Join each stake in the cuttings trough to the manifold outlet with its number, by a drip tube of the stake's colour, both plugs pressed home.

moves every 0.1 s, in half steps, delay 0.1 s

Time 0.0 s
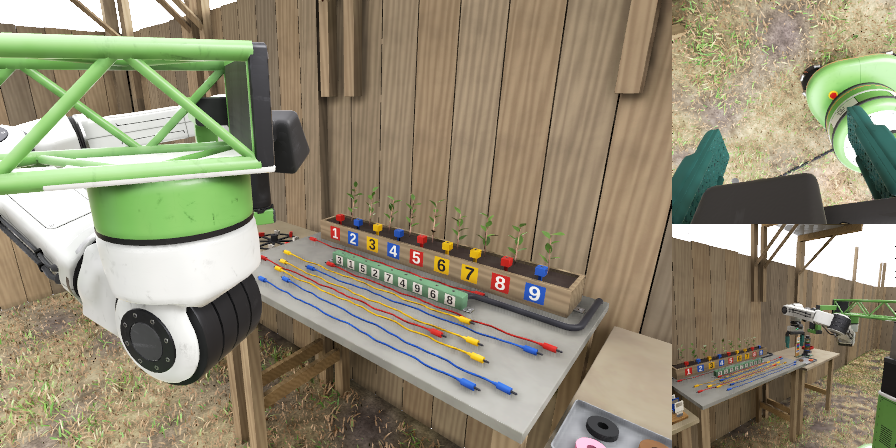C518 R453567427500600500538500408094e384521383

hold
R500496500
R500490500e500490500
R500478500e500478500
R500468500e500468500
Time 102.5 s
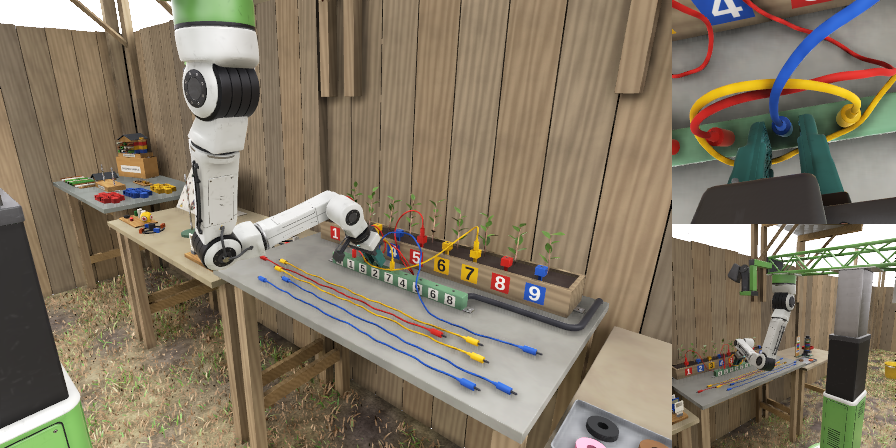C518 R528621531542579544572500430024e426584473

R492490492
R482476481
R471460468
R462444460e456486502
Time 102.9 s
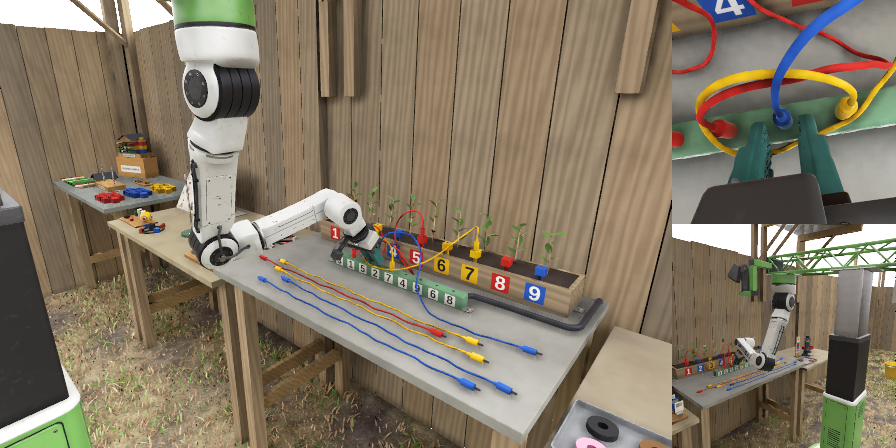C518 R526618529542579544572500431024e424583473

R461432456e459486500
R473430450495498497520e474494496
R492434447487494493500e501504488
R523444438477486486500e539520472
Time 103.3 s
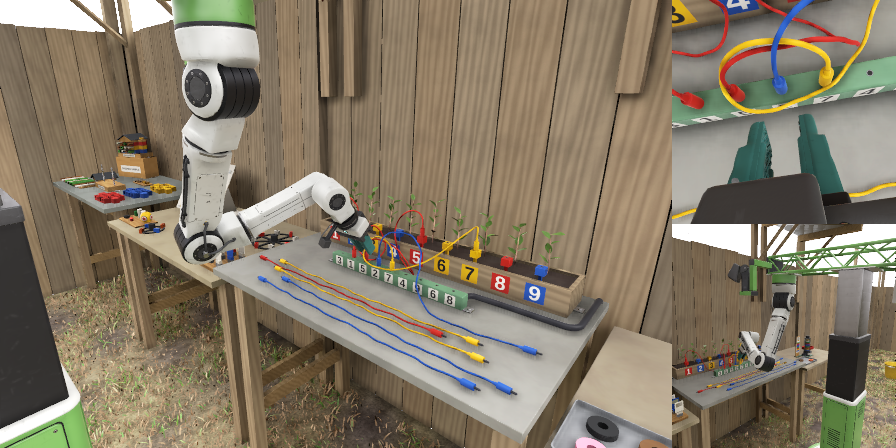C518 R519605520543579544572499431024e415580474

R557456425462476479500e576532456
R585468409449468473500e606538443
R606474394435462470500e622534435
R619482382426458472500e625522433
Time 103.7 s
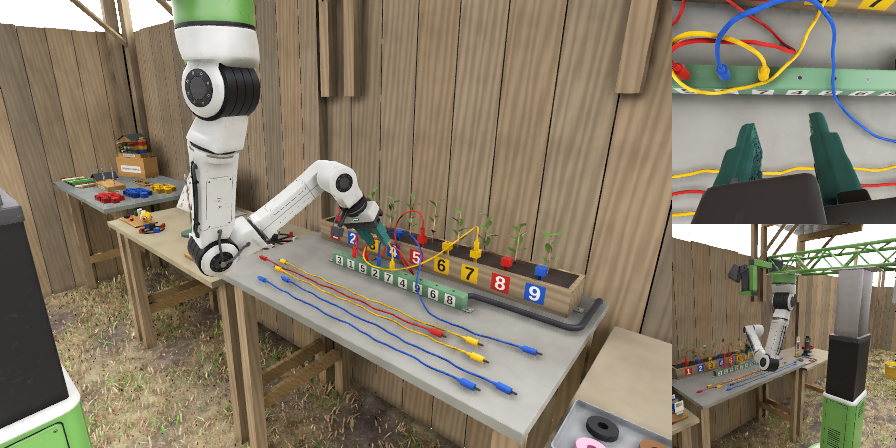C518 R529596504549582530580472447044e429586465

R623488379424454476500e616510437
R624492377420454483500
R621492381418456489500
R621494379417458495500
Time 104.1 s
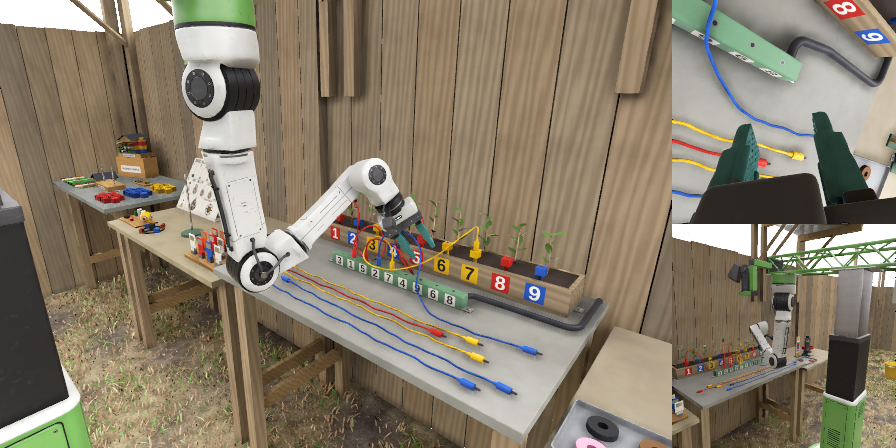C518 R554593479558582501582442500044e454589452

R621498381416458500500e592478440
R618512386416460507500e584472442
R611534395422464510500e572470447
R598558408431472512500e558472456
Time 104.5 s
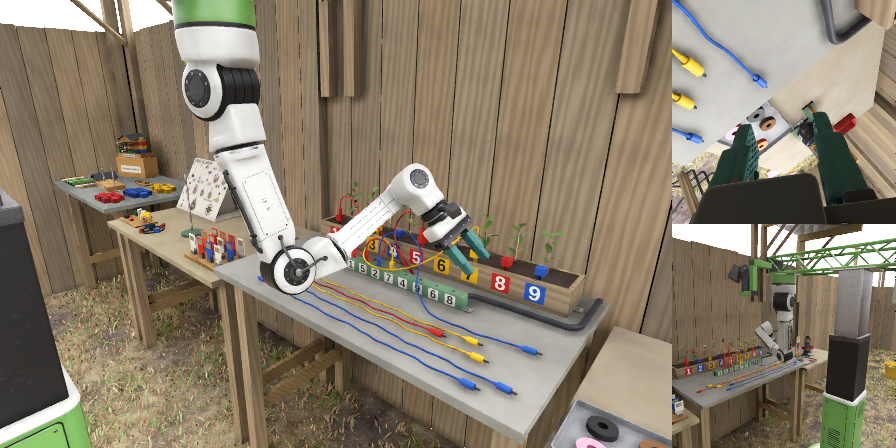C518 R580593454562573471573460556044e475584439

R579578428445478514500e546476470
R555588451460484511500e531482483
R531588472478490507500e515492495
R513576489491496504500
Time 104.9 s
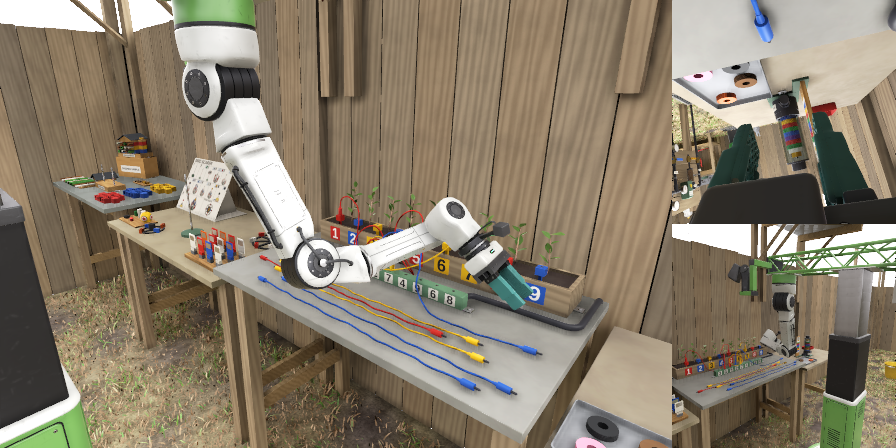C518 R597607437561563452564496577044e486579432

R502552499498498501500
R499526504
R497512503
hold
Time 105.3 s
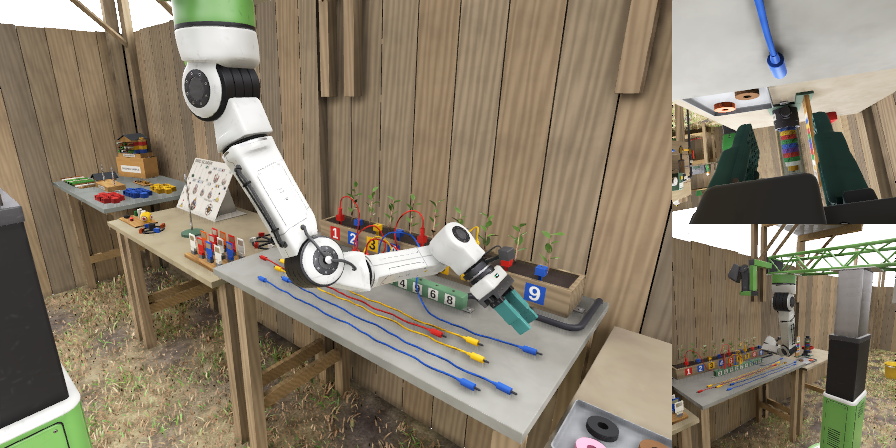C518 R599618435561562451563500578044e487578432

hold
hold
hold
R500502500500500498477
R502508499
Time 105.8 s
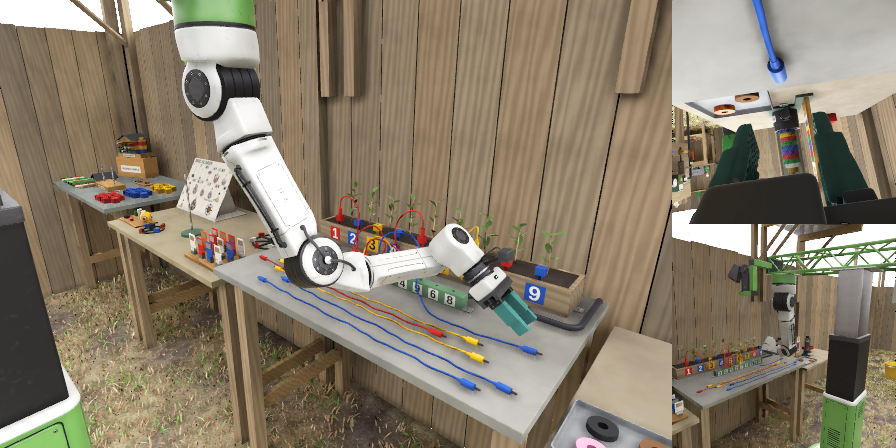C518 R599619436561562451563500578044e487578432

R505518497
R509526496
R509532496
R507534496
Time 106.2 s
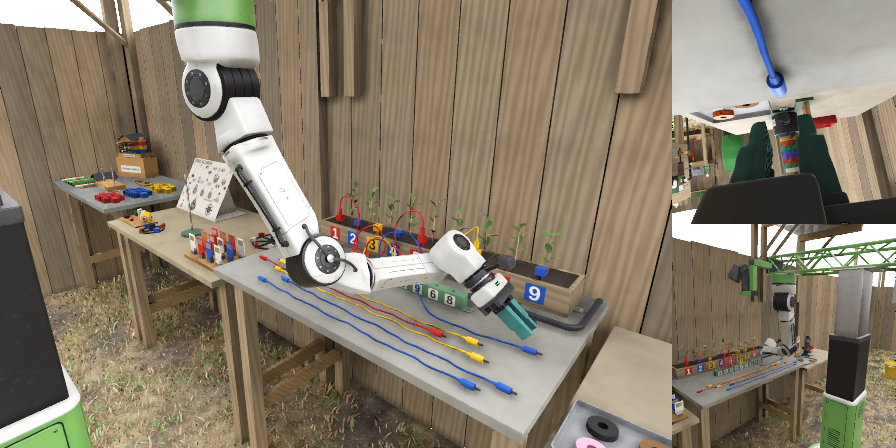C518 R601624435562562451563500578021e488578432

R503534495
R500532498
R500522500
R500512500
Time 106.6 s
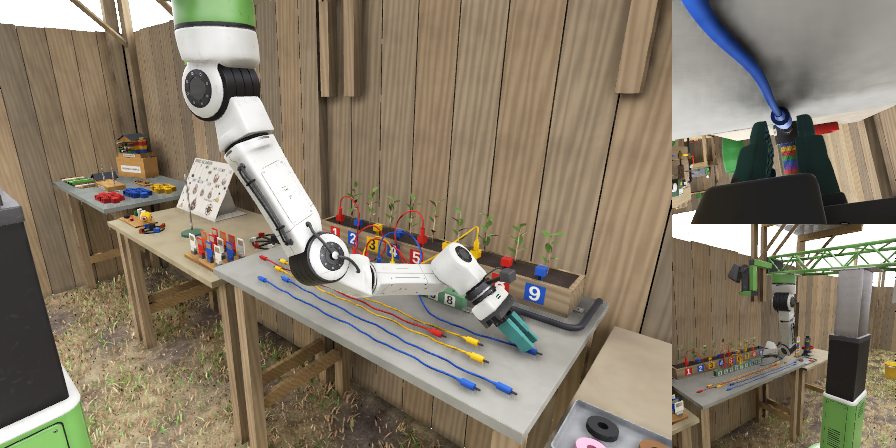C518 R601630435562562451563500578021e489577432

R500504500
hold
R500500500498500500500
R500500500498500500479
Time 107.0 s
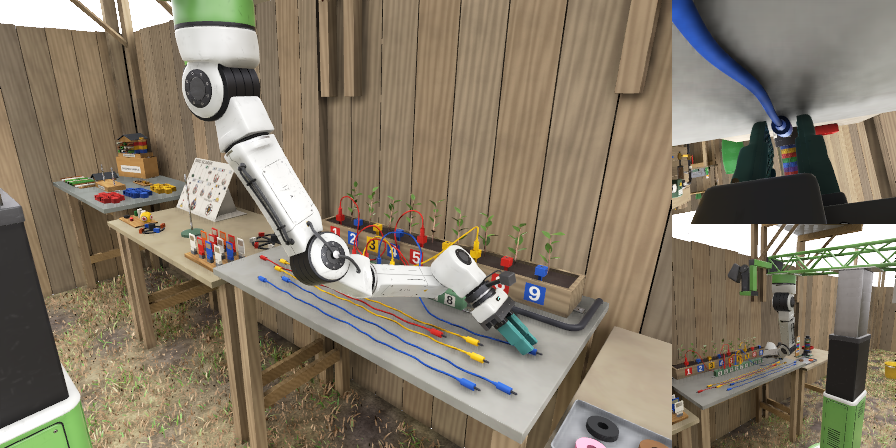C518 R601631435562562451563500578021e490577433

hold
hold
hold
hold
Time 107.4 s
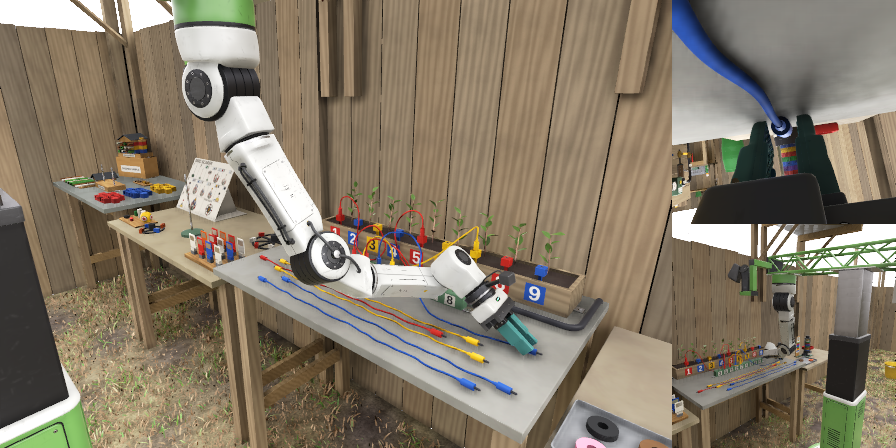C518 R601631435562561451563500578020e490577433

hold
hold
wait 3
R500480500e491504502
R500458500e488506499
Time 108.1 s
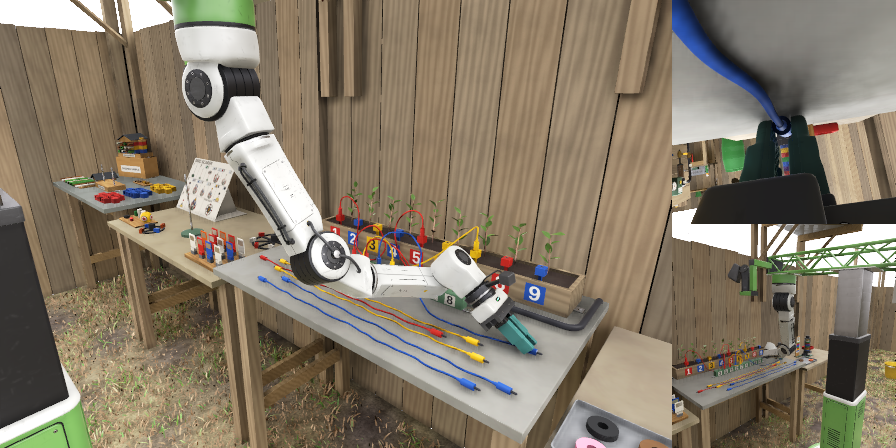C518 R601631435562561451562500578012e490577433

R499428498e490504491
R500406498500500500500e495500486
R500394500502500500500e501496486
R500394500e507494487
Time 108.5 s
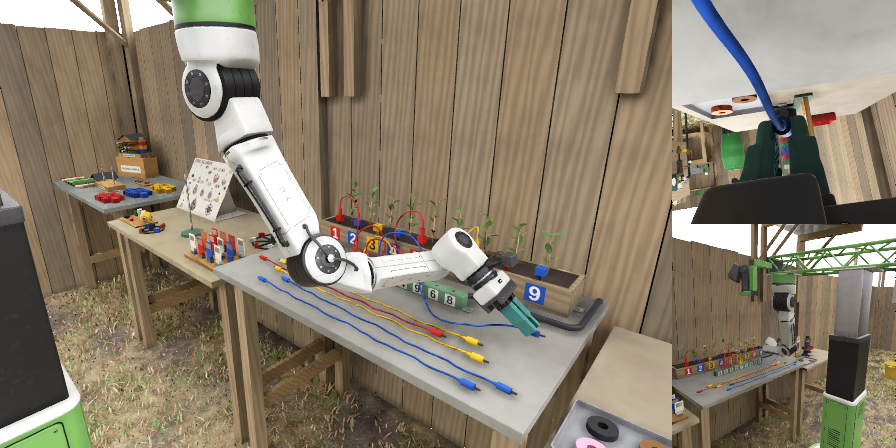C518 R601615435562561451562500578012e488578431

R498392500502500499500e513490489
R498392501504500499500e517486488
R492394506511502498500e519486488
R486402515517502498500e518488492
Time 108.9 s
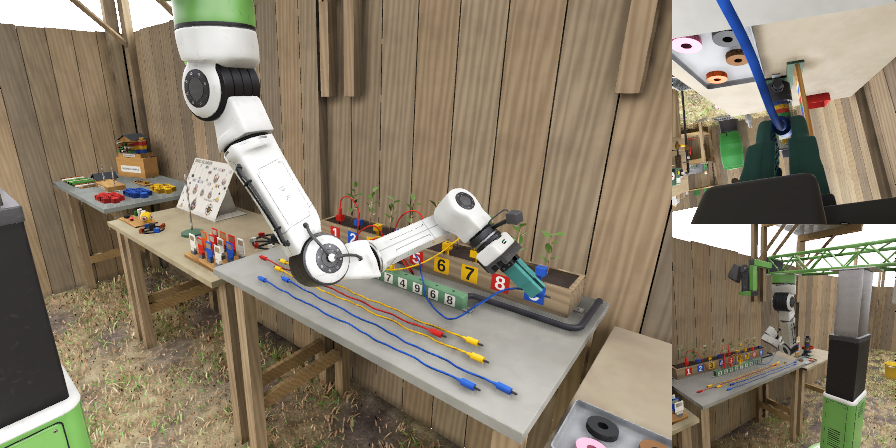C518 R601595435562562453562498578012e490576429

R477432527525502498500e506496501
R469464536531502499500e493506511
R462488547535504500500e482514516
R459496552535504500500e479518520
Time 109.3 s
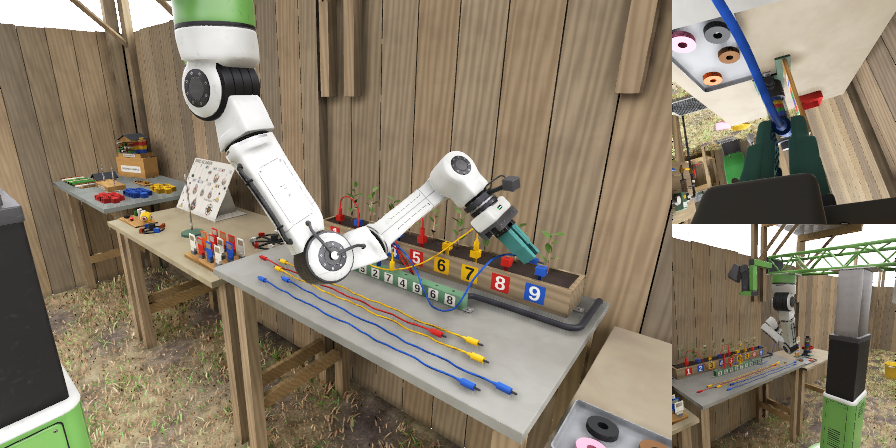C518 R596580440563569463563483576012e491575429

R458502556537504501500e476518523
R455502559537506501500e474518523
R452502563536506503500e476514523
R452502565536506504500e476514525
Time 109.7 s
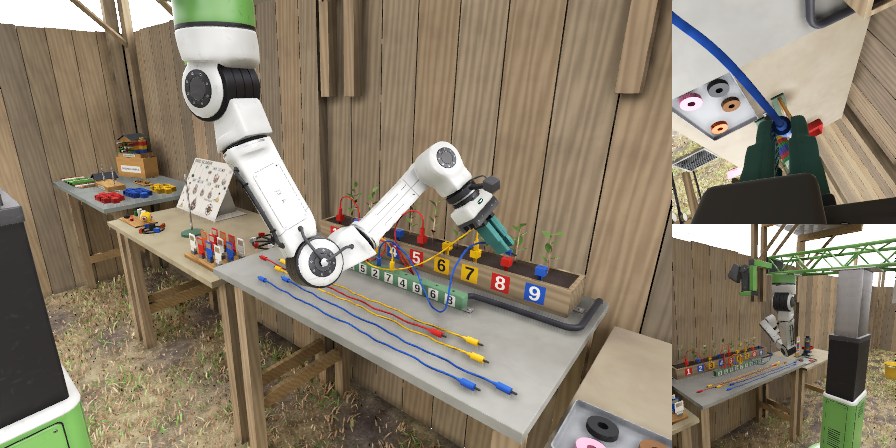C518 R586580453562577483566462565012e484580434

R452502565535508506500e478512522
R450502570535508506500e481510512
R448502572535510506500
R446502573535510508500
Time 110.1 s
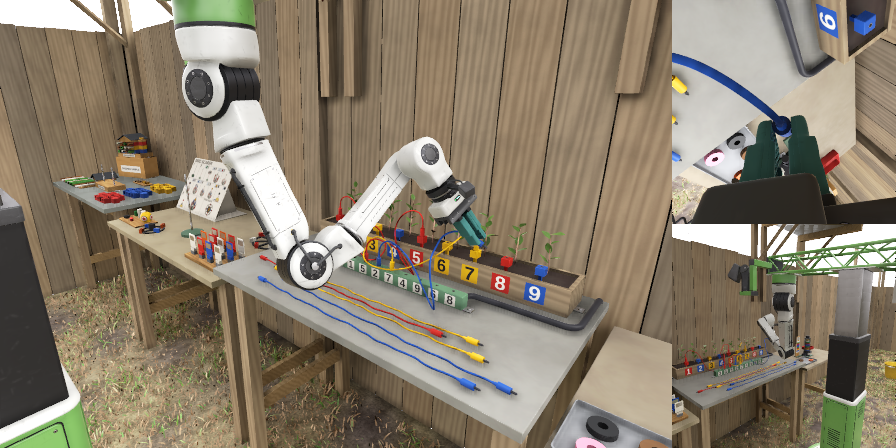C518 R577580466559581498570451552012e481582437

R444504579535510510500
R444502579535512510500
R442502581532514512500e472512532
R441502583532514512500
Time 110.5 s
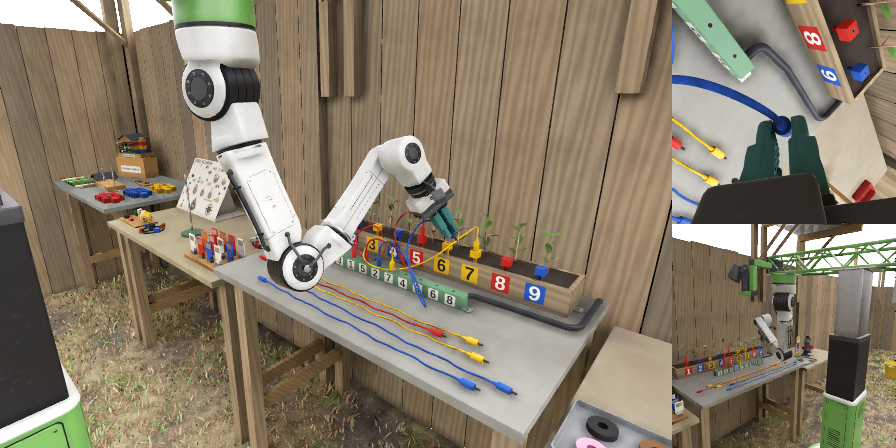C518 R564581484554583516578444529012e474585444

R441502585532514514500
R439502584532516514500
R436500588530516513500
R436502589527518515500e475506527
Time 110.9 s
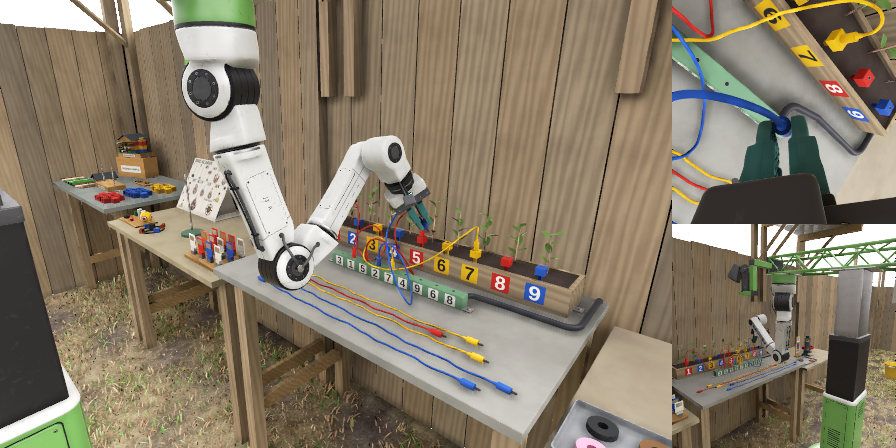C518 R551581502548582530585448507012e468587448

R437500590525520516500e481504526
R436502589525520516500
R436500588525520516500
R436500589523520516500
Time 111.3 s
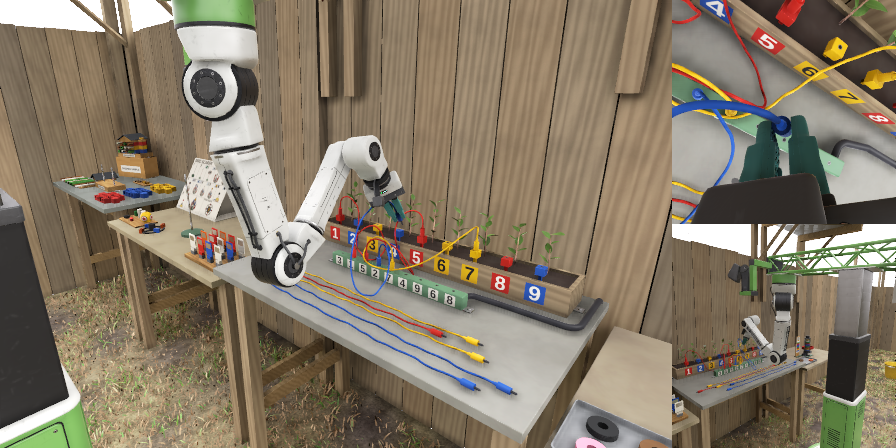C518 R538582522544581538590458486012e465587453

R437500590521522515500
R438500588521522515500e509496523
R438500588519522517500e514494526
R436500588517522516500e533488524
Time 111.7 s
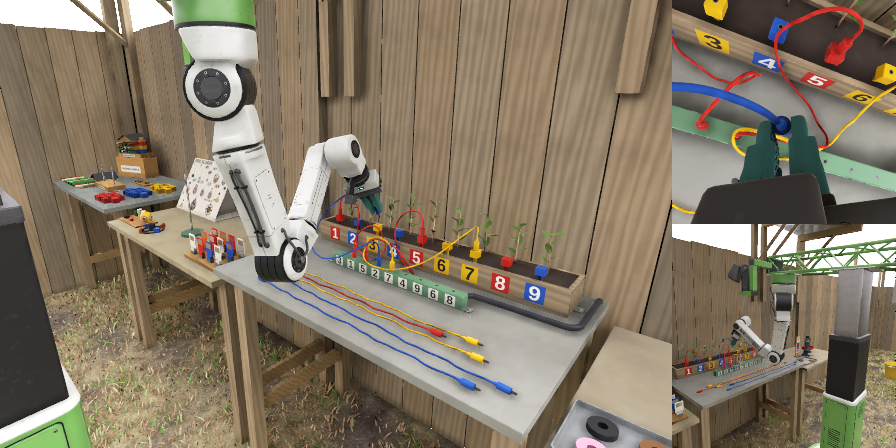C518 R526582538542580543590470468012e467586456

R438500588517522516500e543484527
R438500586517522514500e550480530
R438498586515522514500e557472538
R443498585513520513500e565464546
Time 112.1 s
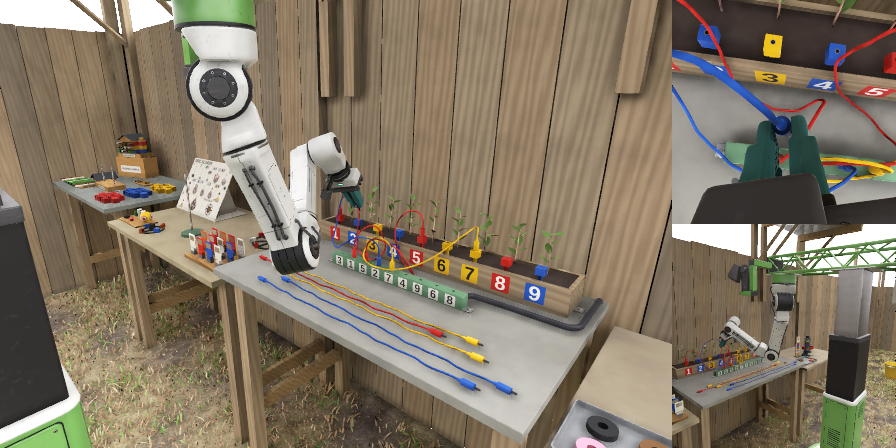C518 R511582559540579546585486449012e479581464

R454500582511516513500e564458550
R470502575510514511500e558456551
R491504572508510508500e548456548
R510512570505508505500e547456544
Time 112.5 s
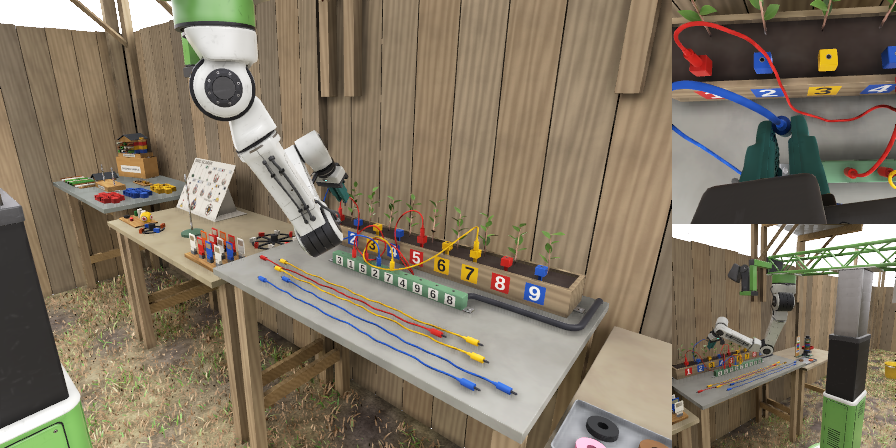C518 R503582576540579547579497439012e491572475

R526522562503504505500e535462535
R536532556501502502500
R542540549
R543544543502500500500
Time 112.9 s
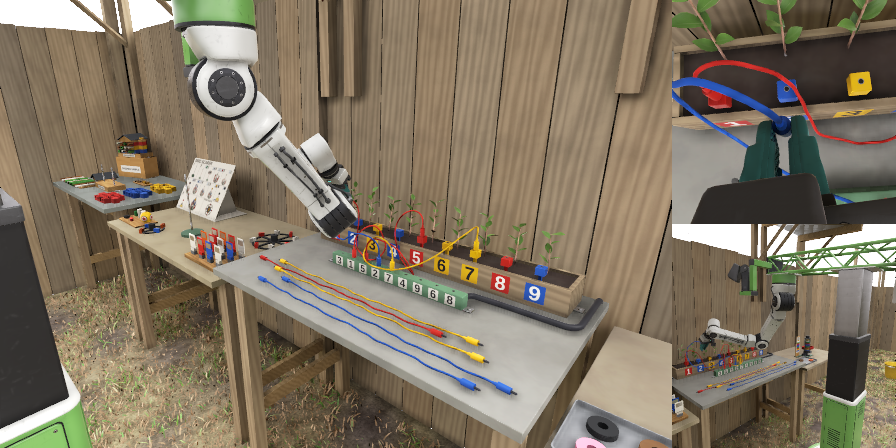C518 R507587588539579547577500436012e496567481

R537540534
R527536525
R517526514
R507514504
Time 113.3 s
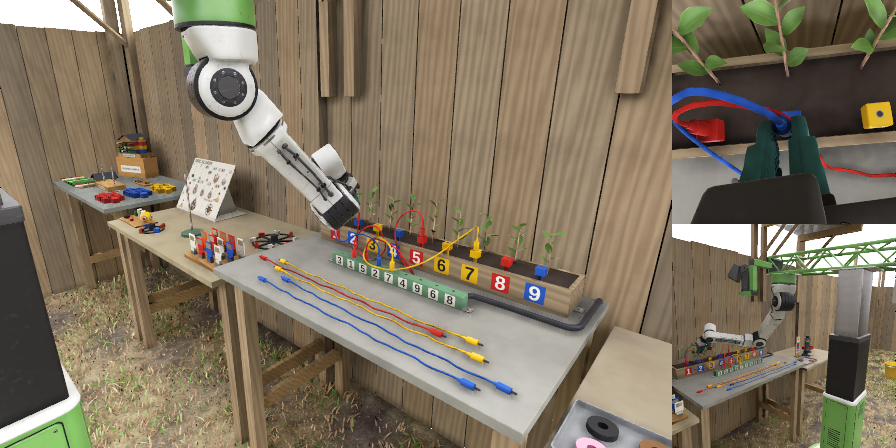C518 R515596596539579547577500436012e497564485

R502506499
hold
hold
hold
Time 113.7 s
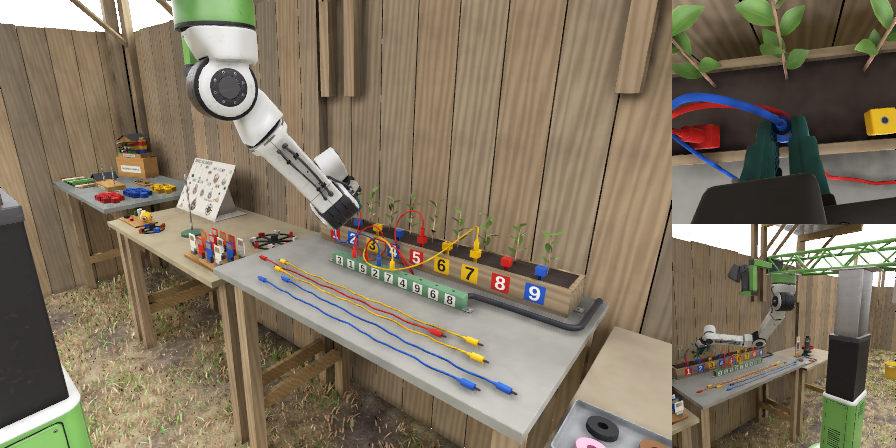C518 R515597597539579547577500436012e497564485

R502504500
R501510502
R501514502
R501516502
R502518500
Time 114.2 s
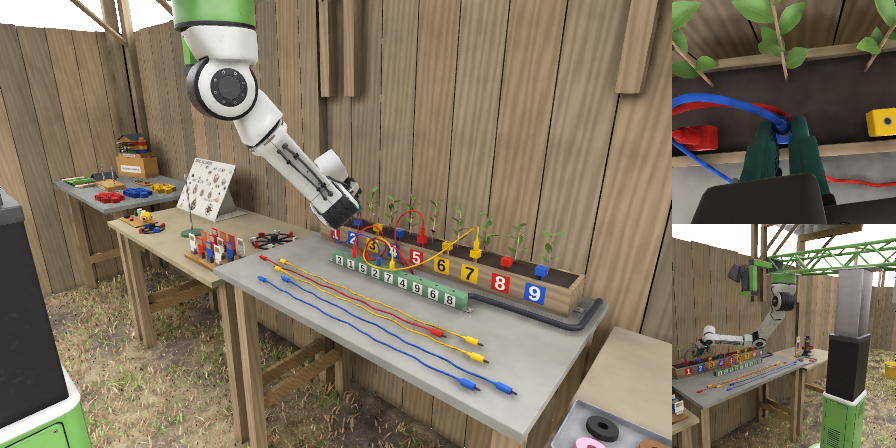C518 R516600597539579547577500436012e496564485

R500518500
R500524498
R500530498498500501500
R500538498
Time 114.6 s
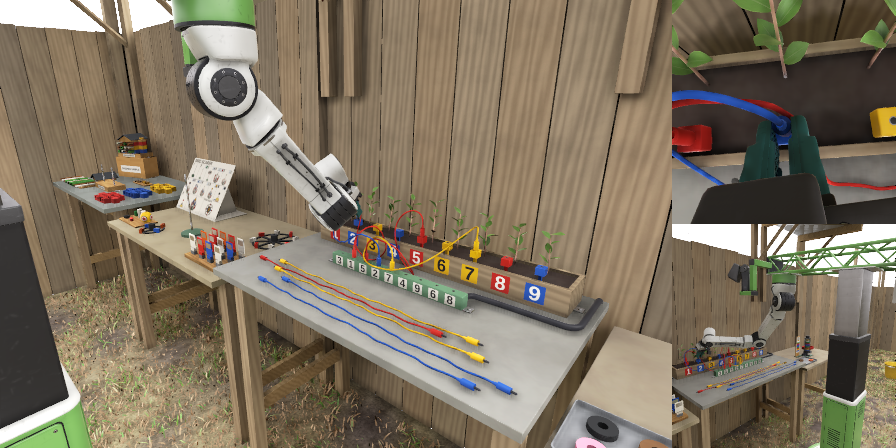C518 R516603597540578548577500436012e496565485

R501540496
R497544497
R493544496
R495544495
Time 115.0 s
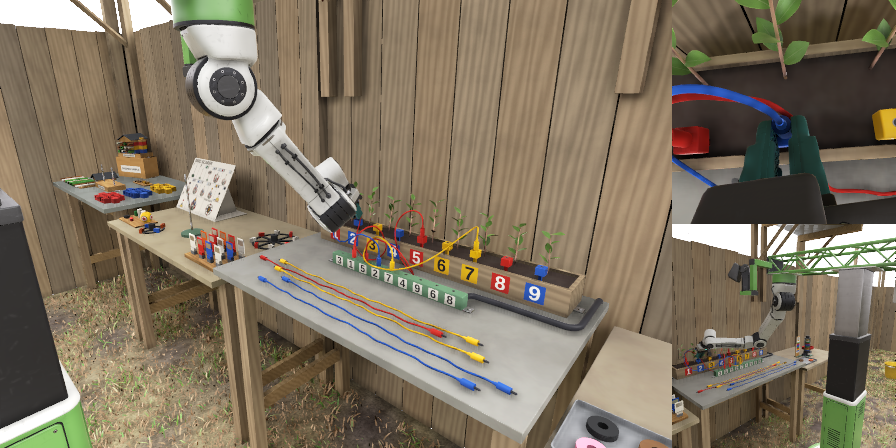C518 R516604597541577550577500436013e495565484

R497544493490500508500
R497536495e492504506
R495532495
R497516497
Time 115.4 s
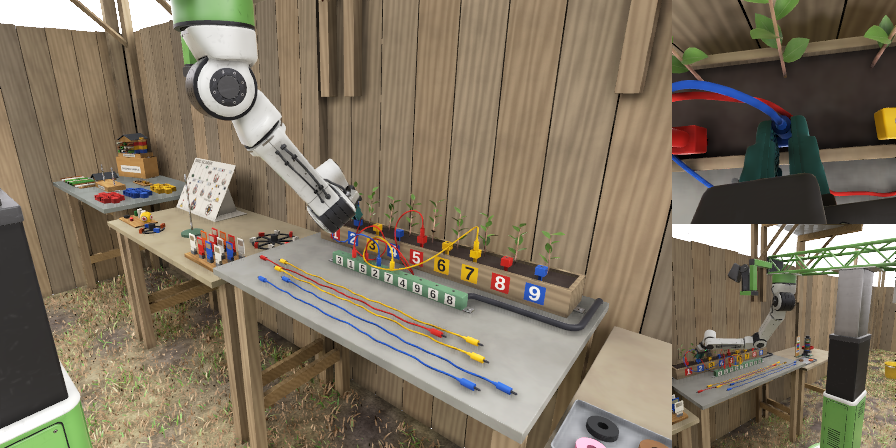C518 R516605597541577550577500436012e495566484

R497498497493500504500
R499496498495500503500
R499494498
hold
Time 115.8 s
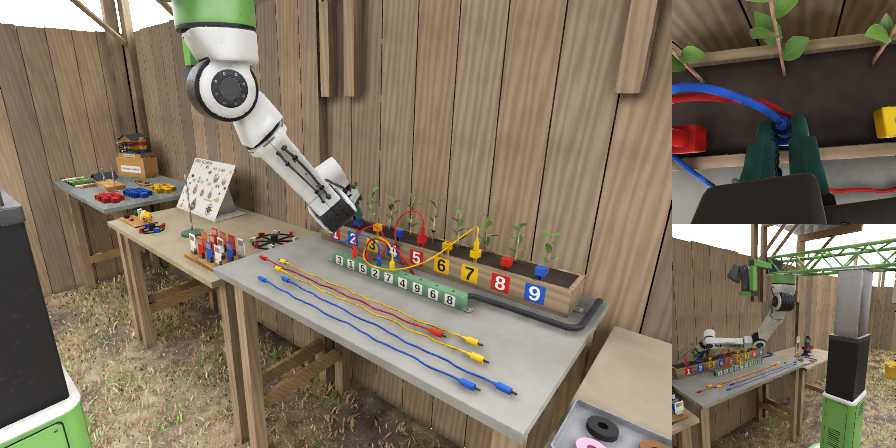C518 R516605597539579548577500436012e495566485

hold
R499494498500500500512
hold
hold
hold
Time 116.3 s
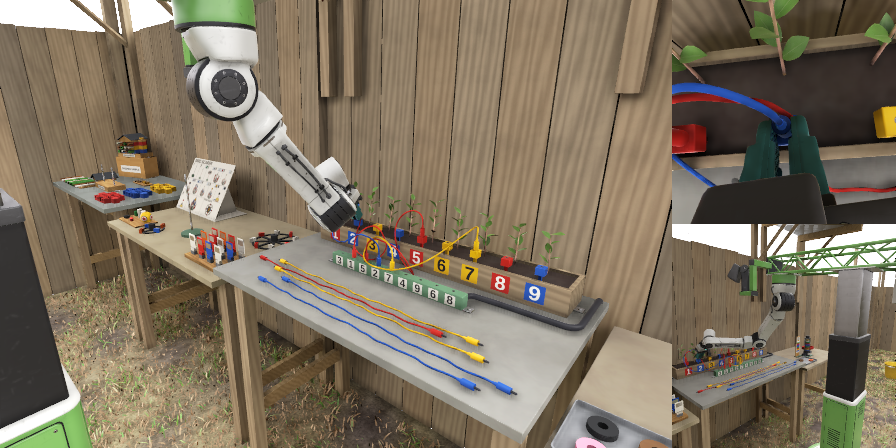C518 R516605597539579547577500436016e495565485

hold
hold
R497498497
R494492492
R484478480
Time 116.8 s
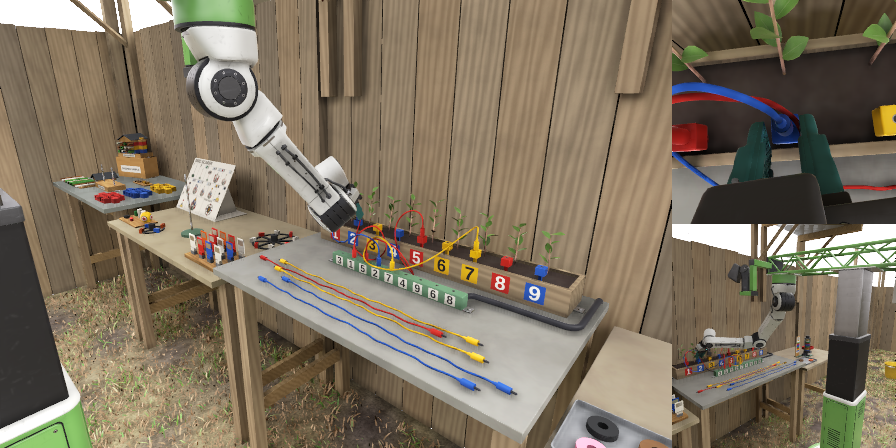C518 R516604597539579547577500436024e495565485

R471462464
R458450451
R454444444e487524468
R448442440500502502520e481524469
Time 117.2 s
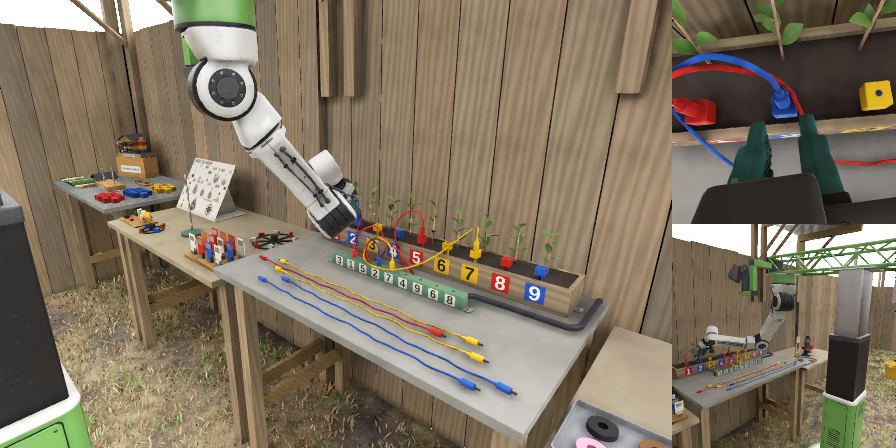C518 R510597590539579548577500436024e495568480

R443442437501504504500e478524472
R442450441504506509500e474526473
R444466450508510518500
R450480461510516525500
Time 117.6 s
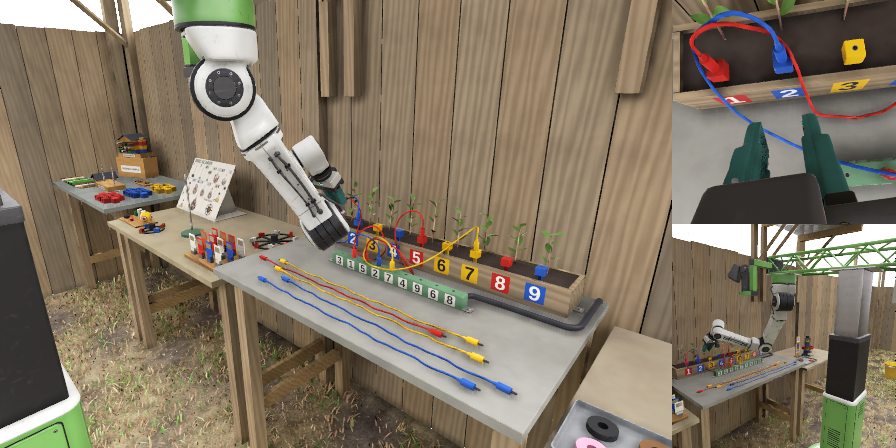C518 R499585577537579548576504435033e490574473

R457490471511518529500e480516481
R461494481511518531500e494508480
R467496484511518531500e498506481
R468498486511518531500e490510483
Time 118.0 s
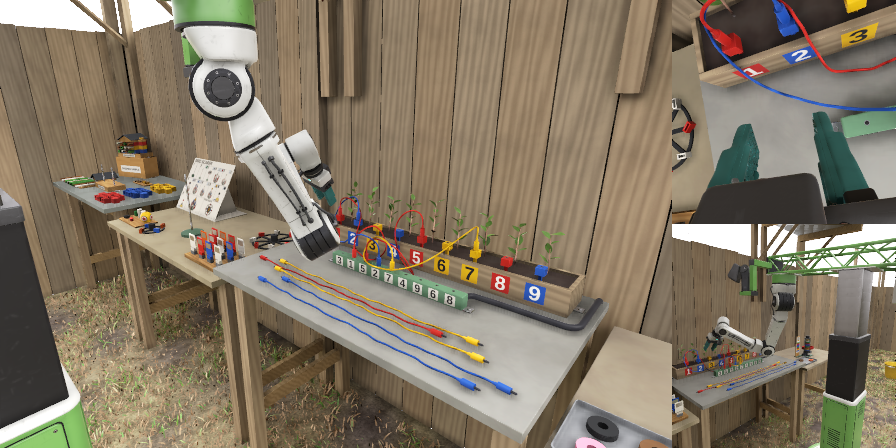C518 R489582571527582551565524427044e485577469

R470498489509516531500e487512485
R469498491507516530500e491508487
R472498489507518532500e489508487
R472498489507518532500
